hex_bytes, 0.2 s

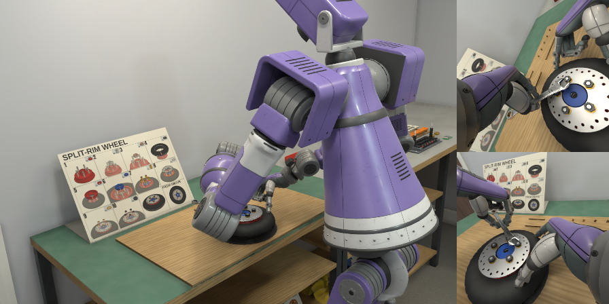R 58 649 1404, -47 76 -44, -69 -1 72, 73, tips 20 -15 121, 15 103 125, 6 43 74, -10 40 66. L -58 614 1370, -21 98 -4, 14 -1 -99, 8, tips 15 -35 124, 23 -57 126, 6 -58 125, -10 -43 55. Base. Camera 709, -1 31 95, 100 5 0

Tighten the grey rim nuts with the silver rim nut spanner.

8008008008008008006477D980D80080080080080080080080080080081A7F3804800800800FFF800800800800800800800800800800800800800800800
